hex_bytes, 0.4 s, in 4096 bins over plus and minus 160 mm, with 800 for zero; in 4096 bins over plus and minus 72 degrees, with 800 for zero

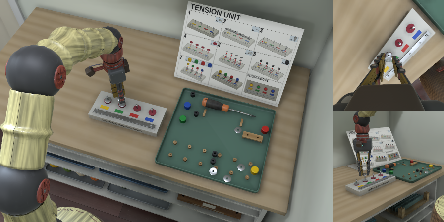R -196 1068 801, 0 100 0, 36 0 -93, 23. Camera 1153, -2 83 56, 100 3 0

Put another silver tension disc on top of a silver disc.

80F80F7FF800800800D90
